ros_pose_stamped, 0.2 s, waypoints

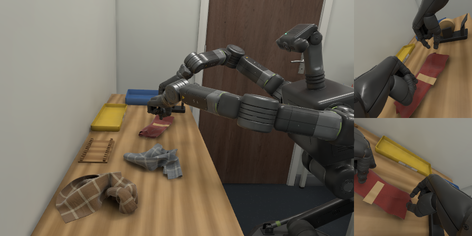R 641 -250 883, 4 0 -100, 96 -29 4, 5, tips 15 32 124, 16 61 126, 7 43 74, -10 40 66, -21 39 59. L 667 -120 861, 2 -34 -94, -58 76 -29, 0, tips 21 -44 80, 17 -48 125, 6 -44 75, -10 -40 66, -22 -38 60. Base. Camera 710 984 1231, -9 -94 -32, -100 8 6
right_pose: {position: {x: 0.6410, y: -0.2500, z: 0.8829}, orientation: {x: 0.803, y: 0.595, z: 0.018, w: 0.012}}
right_gripper: {position: 0.0053}
right_thumb: {thumb_x: 0.0153, thumb_y: 0.0321, thumb_z: 0.1244}
right_index: {index_x: 0.0155, index_y: 0.0613, index_z: 0.1256}
right_middle: {middle_x: 0.0066, middle_y: 0.0435, middle_z: 0.0737}
right_ring: {ring_x: -0.0098, ring_y: 0.0404, ring_z: 0.0661}
right_little: {little_x: -0.0210, little_y: 0.0391, little_z: 0.0594}
left_pose: {position: {x: 0.6672, y: -0.1198, z: 0.8609}, orientation: {x: 0.299, y: -0.938, z: 0.169, w: 0.045}}
left_gripper: {position: 0.0000}
left_thumb: {thumb_x: 0.0214, thumb_y: -0.0438, thumb_z: 0.0803}
left_index: {index_x: 0.0172, index_y: -0.0478, index_z: 0.1245}
left_middle: {middle_x: 0.0060, middle_y: -0.0437, middle_z: 0.0746}
left_ring: {ring_x: -0.0101, ring_y: -0.0402, ring_z: 0.0660}
left_little: {little_x: -0.0219, little_y: -0.0383, little_z: 0.0597}
base: {forward: 0.0000, left: 0.0000, turn_left: 0.000}

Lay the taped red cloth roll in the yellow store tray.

right_pose: {position: {x: 0.6411, y: -0.2501, z: 0.8827}, orientation: {x: 0.803, y: 0.595, z: 0.019, w: 0.012}}
right_thumb: {thumb_x: 0.0152, thumb_y: 0.0321, thumb_z: 0.1244}
right_index: {index_x: 0.0154, index_y: 0.0610, index_z: 0.1255}
right_middle: {middle_x: 0.0065, middle_y: 0.0434, middle_z: 0.0732}
right_little: {little_x: -0.0216, little_y: 0.0392, little_z: 0.0590}
left_pose: {position: {x: 0.6811, y: -0.1082, z: 0.8717}, orientation: {x: 0.361, y: -0.922, z: 0.134, w: 0.022}}
left_thumb: {thumb_x: 0.0215, thumb_y: -0.0441, thumb_z: 0.0804}
left_index: {index_x: 0.0166, index_y: -0.0483, index_z: 0.1245}
left_middle: {middle_x: 0.0062, middle_y: -0.0430, middle_z: 0.0752}
left_ring: {ring_x: -0.0101, ring_y: -0.0404, ring_z: 0.0665}
left_little: {little_x: -0.0218, little_y: -0.0383, little_z: 0.0597}
base: {forward: 0.0000, left: 0.0002, turn_left: 0.000}
